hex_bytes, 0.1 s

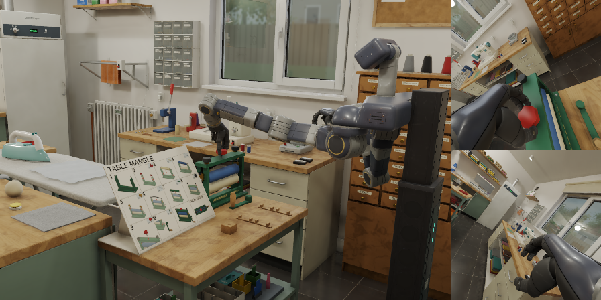R 461 363 2163, -32 81 48, -45 -58 67, 40, tips 15 19 124, 24 74 125, 6 74 125, -10 41 66, -22 39 59. L -5 423 1858, 1 100 1, -34 1 -94, 38, tips 17 -20 124, 24 -72 125, 6 -73 125, -10 -43 56, -22 -41 51. Base. Camera 644, 1 22 98, 100 -3 0

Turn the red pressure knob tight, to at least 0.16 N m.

800800800800800800967800800800800800800800800800800800800800800800800800800800800800C217ED804802800800800800800800800800800800800800800800800
